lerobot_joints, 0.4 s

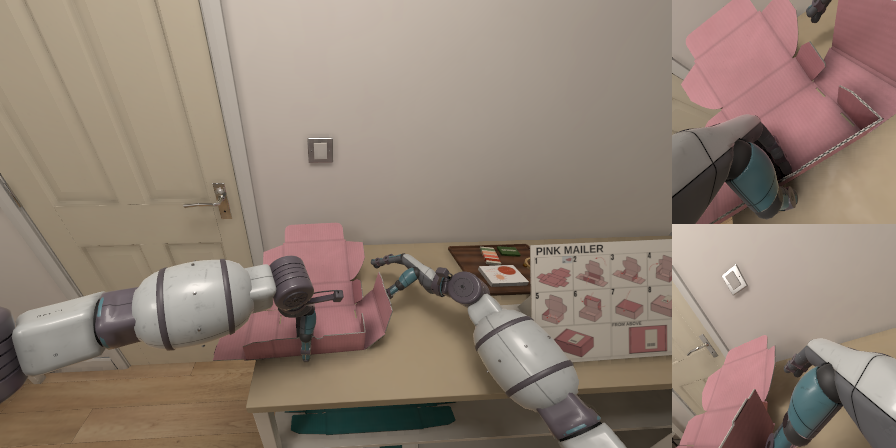R joints 41 33 -12 90 79 -41 21, 805 -228 882, 18 85 -49, 98 -14 12, 119, tips 21 -15 151, 30 126 155, 5 130 154. L joints 94 32 -91 103 57 -79 73, 647 7 822, -37 2 -93, -93 3 37, 21, tips 22 -28 153, 29 -67 151, 6 -71 151. Torso joints 472. Base. Camera 206 -12 1456, 85 -11 -52, -13 -99 0
{"right_j1.pos": 41.4, "right_j2.pos": 33.4, "right_j3.pos": -12.0, "right_j4.pos": 90.4, "right_j5.pos": 79.0, "right_j6.pos": -41.1, "right_j7.pos": 20.6, "right_grip.pos": 100, "right_thumb_x.pos": 20.5, "right_thumb_y.pos": -15.2, "right_thumb_z.pos": 151.3, "right_index_x.pos": 30.0, "right_index_y.pos": 126.0, "right_index_z.pos": 154.7, "right_middle_x.pos": 5.4, "right_middle_y.pos": 130.2, "right_middle_z.pos": 154.0, "left_j1.pos": 94.4, "left_j2.pos": 31.9, "left_j3.pos": -90.9, "left_j4.pos": 103.4, "left_j5.pos": 56.7, "left_j6.pos": -79.0, "left_j7.pos": 73.1, "left_grip.pos": 18, "left_thumb_x.pos": 21.7, "left_thumb_y.pos": -27.5, "left_thumb_z.pos": 153.3, "left_index_x.pos": 29.4, "left_index_y.pos": -67.3, "left_index_z.pos": 151.2, "left_middle_x.pos": 6.2, "left_middle_y.pos": -71.3, "left_middle_z.pos": 150.6, "t1.pos": 472.1, "forward.pos": 0.0, "left.pos": 0.0, "turn_left.pos": 0.0}

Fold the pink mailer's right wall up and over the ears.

{"right_j1.pos": 50.9, "right_j2.pos": 32.4, "right_j3.pos": -17.0, "right_j4.pos": 80.3, "right_j5.pos": 84.7, "right_j6.pos": -54.7, "right_j7.pos": 25.6, "right_grip.pos": 100, "right_thumb_x.pos": 24.5, "right_thumb_y.pos": -12.2, "right_thumb_z.pos": 152.3, "right_index_x.pos": 29.6, "right_index_y.pos": 130.2, "right_index_z.pos": 153.2, "right_middle_x.pos": 5.4, "right_middle_y.pos": 130.3, "right_middle_z.pos": 154.0, "left_j1.pos": 93.7, "left_j2.pos": 31.7, "left_j3.pos": -91.1, "left_j4.pos": 102.2, "left_j5.pos": 57.5, "left_j6.pos": -78.6, "left_j7.pos": 72.4, "left_grip.pos": 23, "left_thumb_x.pos": 21.8, "left_thumb_y.pos": -30.0, "left_thumb_z.pos": 152.9, "left_index_x.pos": 29.6, "left_index_y.pos": -76.5, "left_index_z.pos": 154.4, "left_middle_x.pos": 5.8, "left_middle_y.pos": -79.0, "left_middle_z.pos": 154.8, "t1.pos": 471.2, "forward.pos": 0.0, "left.pos": 0.2, "turn_left.pos": 0.0}
